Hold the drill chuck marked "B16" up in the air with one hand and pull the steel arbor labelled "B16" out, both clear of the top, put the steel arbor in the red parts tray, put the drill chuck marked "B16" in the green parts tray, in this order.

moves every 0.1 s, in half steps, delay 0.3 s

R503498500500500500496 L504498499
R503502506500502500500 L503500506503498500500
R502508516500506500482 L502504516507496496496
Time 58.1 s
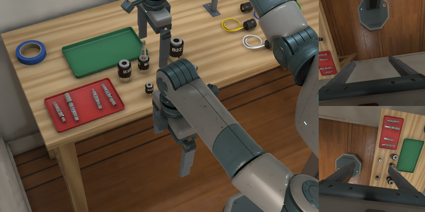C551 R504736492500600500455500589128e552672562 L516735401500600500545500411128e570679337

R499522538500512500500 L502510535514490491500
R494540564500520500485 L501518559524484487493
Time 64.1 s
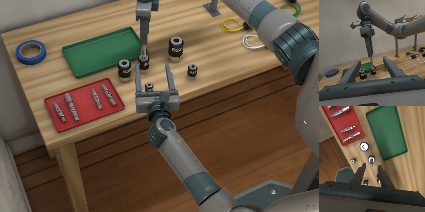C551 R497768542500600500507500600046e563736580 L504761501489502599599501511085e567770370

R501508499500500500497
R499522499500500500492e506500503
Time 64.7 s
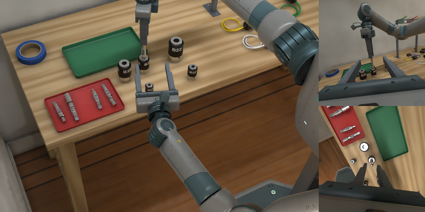C551 R496770541500600501507499600038e564736580 L504761502488500599599500512085e567771370

R501578499e518518504
R504556499
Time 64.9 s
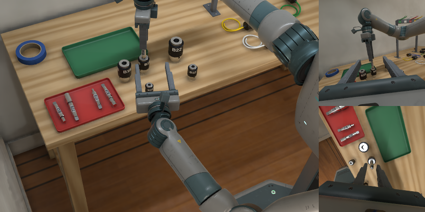C551 R496777541500600501507499600035e565737581 L504761502488500599599500512085e567771370

R504528499
hold
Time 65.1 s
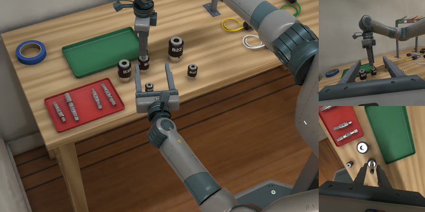C551 R496786541501600501508499600035e567739581 L504761502488500599599500512085e567771370

hold
R501498499
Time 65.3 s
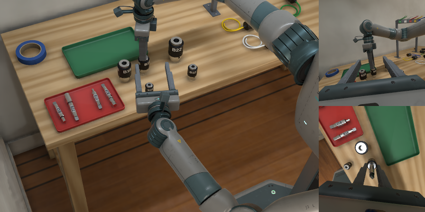C551 R496790541501600501507499600035e568740581 L504761502488500599599500512085e567771370

R501498499499500501465
hold
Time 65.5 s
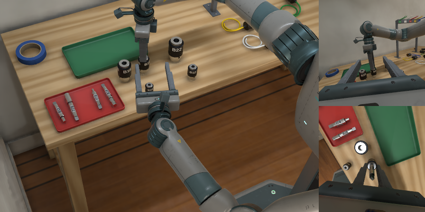C551 R496791541500600501507499600035e568741581 L504761502488500599599500512085e567771370

hold
hold
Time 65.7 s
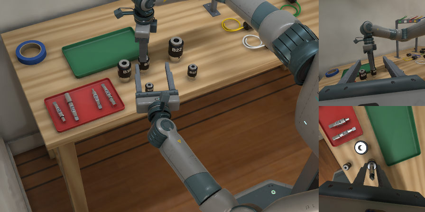C551 R496791541500600500507500600032e569741581 L504761501488500599599500512085e567771370

hold
hold
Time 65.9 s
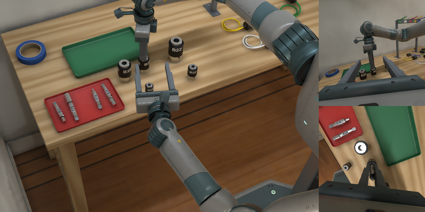C551 R496791541500600500507500600017e569741581 L504761502488500599599500512085e567771370

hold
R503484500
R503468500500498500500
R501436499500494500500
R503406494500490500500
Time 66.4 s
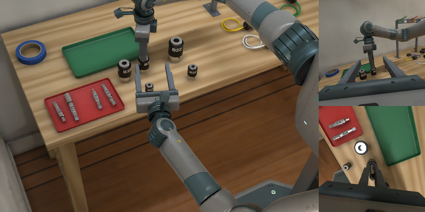C551 R496791541500600500507500600017e569741581 L504761502488500599599500512085e567771370

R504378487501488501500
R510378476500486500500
